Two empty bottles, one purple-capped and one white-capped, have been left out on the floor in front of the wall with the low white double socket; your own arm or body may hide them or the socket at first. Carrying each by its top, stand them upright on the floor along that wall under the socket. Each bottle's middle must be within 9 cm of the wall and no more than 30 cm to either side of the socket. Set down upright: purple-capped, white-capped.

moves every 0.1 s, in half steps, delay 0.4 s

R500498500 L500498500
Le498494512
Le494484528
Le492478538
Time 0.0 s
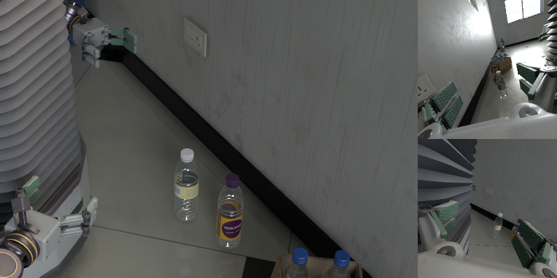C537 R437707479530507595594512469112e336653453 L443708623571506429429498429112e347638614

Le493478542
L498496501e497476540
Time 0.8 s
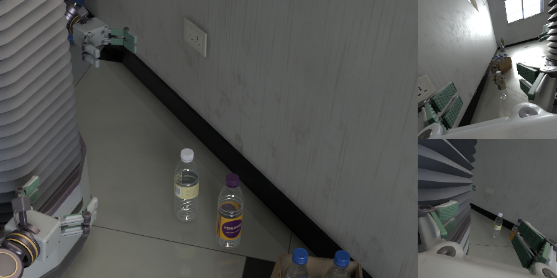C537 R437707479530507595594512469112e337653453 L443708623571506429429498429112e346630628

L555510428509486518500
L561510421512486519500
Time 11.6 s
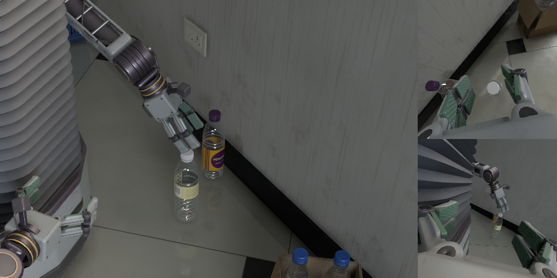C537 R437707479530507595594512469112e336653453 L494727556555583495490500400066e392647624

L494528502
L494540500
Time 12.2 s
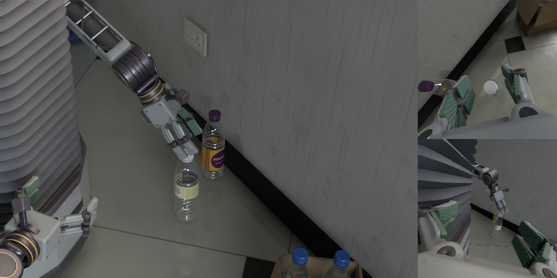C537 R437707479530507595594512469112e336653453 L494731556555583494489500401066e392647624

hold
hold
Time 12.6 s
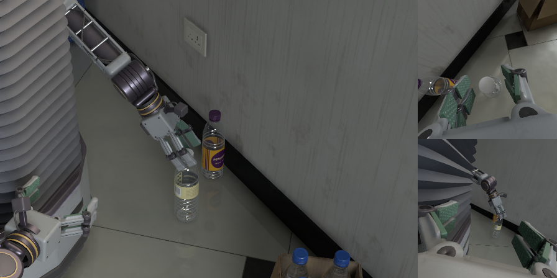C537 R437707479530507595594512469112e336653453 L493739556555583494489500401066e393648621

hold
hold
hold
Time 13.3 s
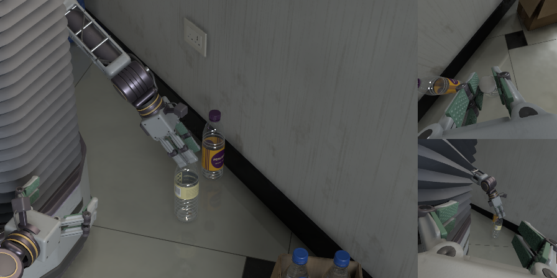C537 R437707479530507595594512469112e336653453 L493740557555583494489500401030e393649621

L498462505
L496454510
L495460515
L496476510
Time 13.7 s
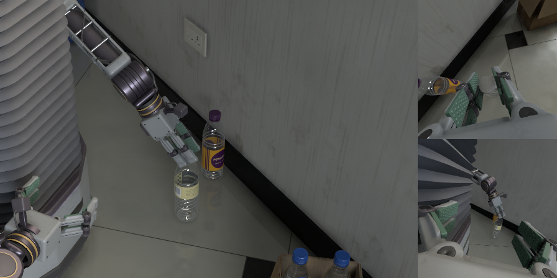C537 R437707479530507595594512469112e336653453 L493739557555583494489500401030e392648621

L497492503
hold
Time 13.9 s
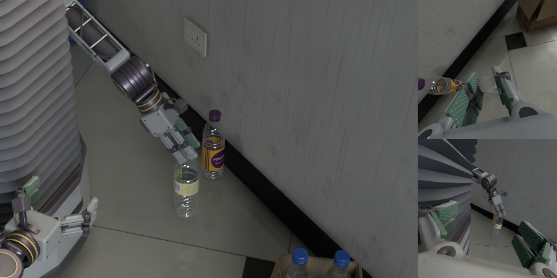C537 R437707479530507595594512469112e336653453 L492734557555583494489500401030e391647624

hold
L494494522500494500500
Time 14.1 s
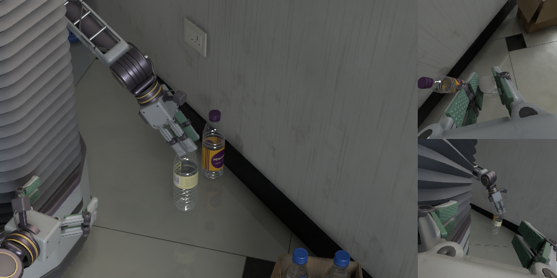C537 R437707479530507595594512469112e336653453 L492731559555583494489500401030e391646625

L487492547500490500500
L479490571499484498500e465482530
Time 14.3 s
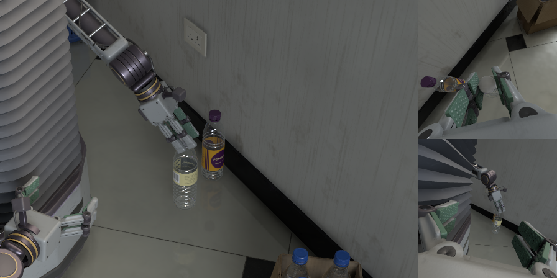C537 R437707479530507595594512469112e336653453 L492731559555583494489500401030e391646626

L476490590499480498500e455478533
L476490600500478500500e456474535
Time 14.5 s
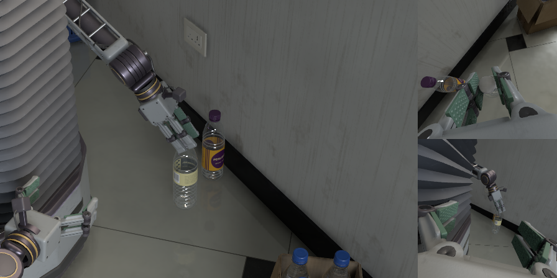C537 R437707479530507595594512469112e336653453 L492730560555583495490500401030e391646626

L478488606500476500500e460472534
L481490607500476500500e463472530
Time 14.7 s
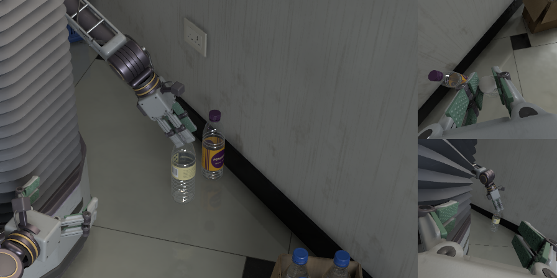C537 R437707479530507595594512469112e336653453 L489729569556583498497500400030e386644630

L485494606502476499500
L490498608502476499500
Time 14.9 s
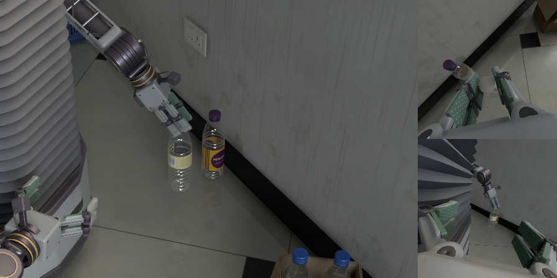C537 R437707479530507595594512469112e336653453 L487729577556583501503500400030e384642632

L496500607502476499500
L507502607502476499500e493486514
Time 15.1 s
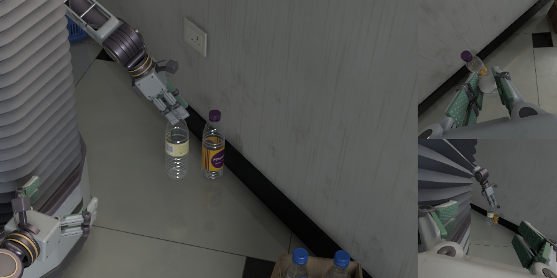C537 R437707479530507595594512469112e336653453 L484728592555583507514499401030e377637638

L514508604500478500500e501494508
L522520590500482500500
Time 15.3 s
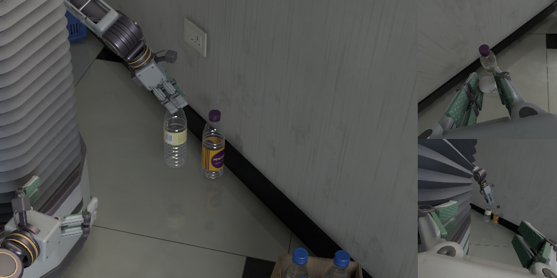C537 R437707479530507595594512469112e336653453 L483728600554583511521500402030e375636640

L527530571502486499500
L522534543502492499500
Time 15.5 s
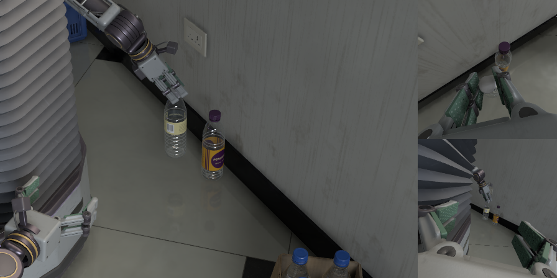C537 R437707479530507595594512469112e336653453 L483728612553583516530500404030e374633643

L509534518
L502526504
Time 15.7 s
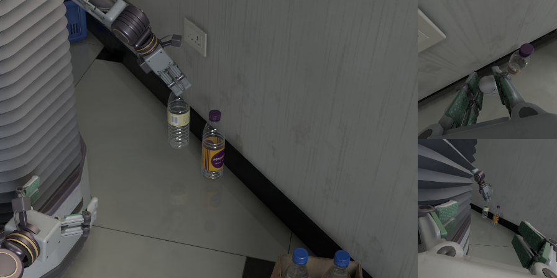C537 R437707479530507595594512469112e337653453 L485730624551583520537500407030e374632644

L499516498
L499506498
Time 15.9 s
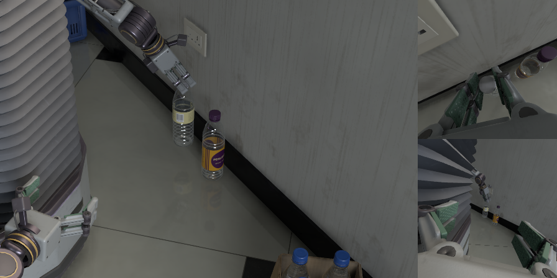C537 R437707479530507595594512469112e336653453 L489735631551583523542500409030e378634643

hold
hold
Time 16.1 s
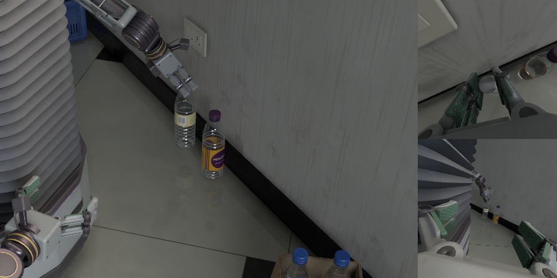C537 R437707479530507595594512469112e336653453 L489738632550583523542500409030e379635642

hold
L497500499500500500536
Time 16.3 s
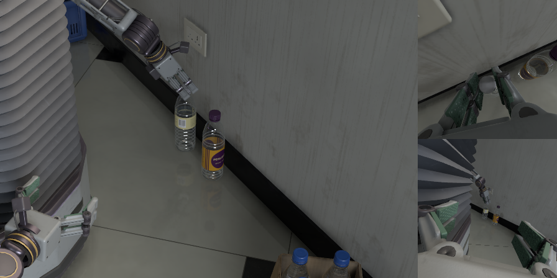C537 R437707479530507595594512469112e336653453 L489740632551583523542500409030e380636641

hold
hold
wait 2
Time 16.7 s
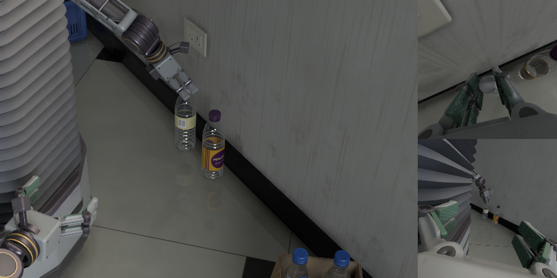C537 R437707479530507595594512469112e336653453 L489740632551583523542500409030e380636641

L500496500
hold
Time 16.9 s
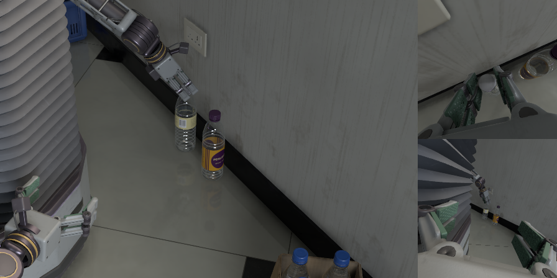C537 R437707479530507595594512469112e336653453 L489740632551583523542500409052e380636641

hold
L500496500
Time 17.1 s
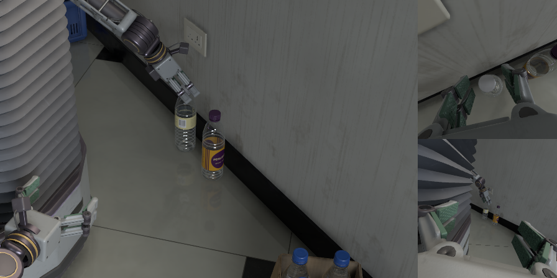C537 R437707479530507595594512469112e336653453 L489740632551583523542500409066e380636641

hold
hold
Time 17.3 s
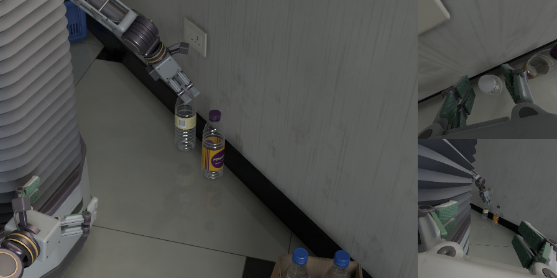C537 R437707479530507595594512469112e336653453 L489740632551583523542500409066e380636641

L492482497
L484466492e477488507
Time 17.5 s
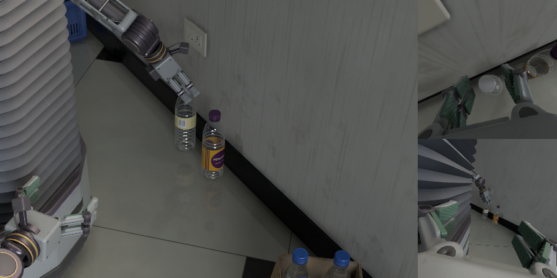C537 R437707479530507595594512469112e336653453 L489740632551583523542500409066e380636641

L471450486e463482511
L460440482
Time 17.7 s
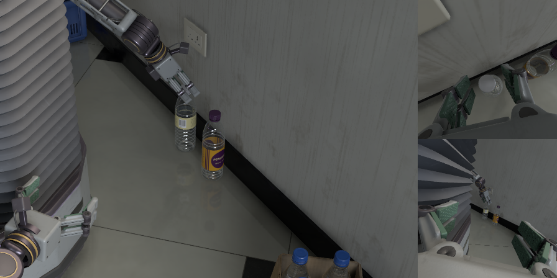C537 R437707479530507595594512469112e336653453 L489740632551583523542500409066e380636641

L452434478
L447434476
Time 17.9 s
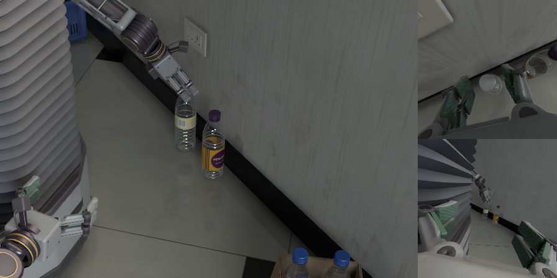C537 R437707479530507595594512469112e336653453 L487737631551583523542500409066e377634642

L449442475
L454452478e452476500
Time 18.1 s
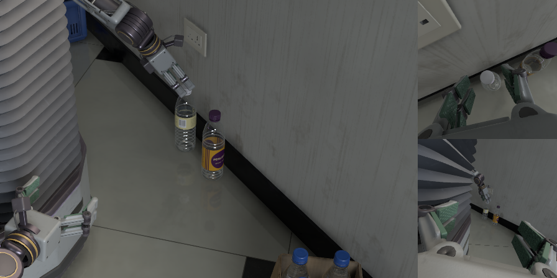C537 R437707479530507595594512469112e337653453 L484732630551583523542500409066e375633643

L463464483
L471474488
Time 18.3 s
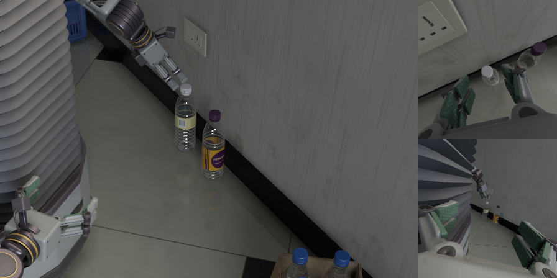C537 R437707479530507595594512469112e337653453 L477723626551583523541500409066e366627646

L486486493
L497494497
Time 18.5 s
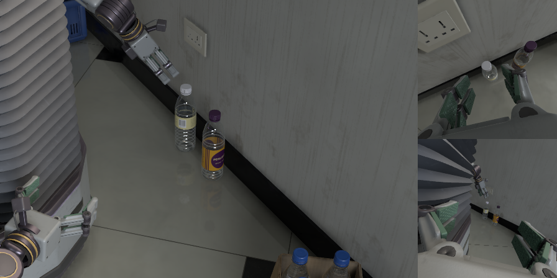C537 R437707479530507595594512469112e337653453 L472718624551583523541500409066e361624647

hold
hold
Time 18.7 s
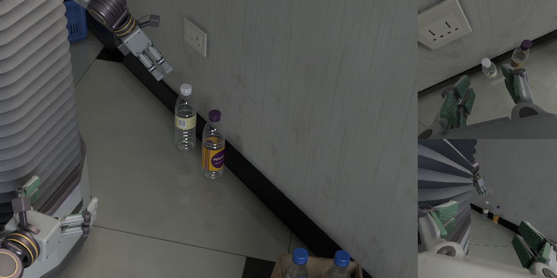C537 R437707479530507595594512469112e337653453 L469715623551583523542500409066e358622646

hold
hold
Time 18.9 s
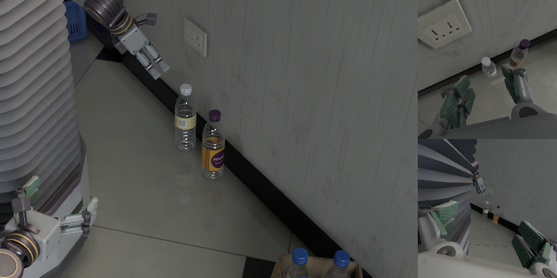C537 R437707479530507595594512469112e337653453 L469715622551583523542500409066e358622646

hold
hold
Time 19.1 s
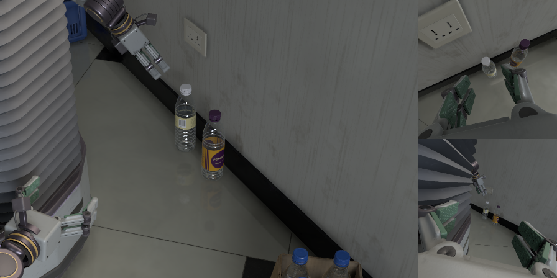C537 R437707479530507595594512469112e337653453 L469715622551583523542500409066e358622646

hold
hold
